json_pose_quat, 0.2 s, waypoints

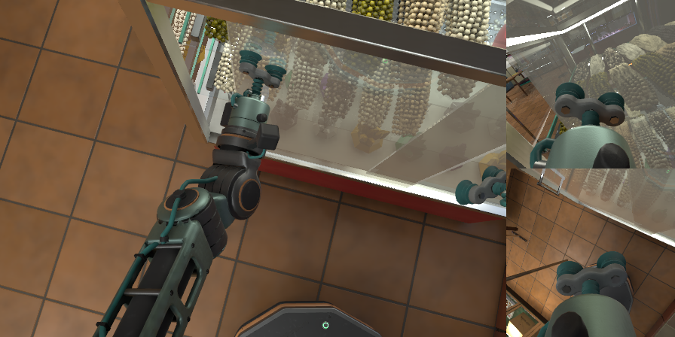R 380 -377 1079, 43 22 -88, -7 -96 -28, 40. L 676 -230 1045, 71 -70 0, -55 -55 -63, 0. Camera 453 -86 1706, 15 -8 -99, -51 -86 0
{"right": {"position": [0.380, -0.377, 1.079], "rotation": [0.128, -0.966, 0.066, -0.213], "gripper": 0.040}, "left": {"position": [0.676, -0.230, 1.045], "rotation": [0.035, 0.526, -0.471, 0.707], "gripper": 0.000}}

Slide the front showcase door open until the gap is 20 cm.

{"left": {"position": [0.637, -0.266, 1.044], "rotation": [0.040, 0.524, -0.475, 0.706]}}
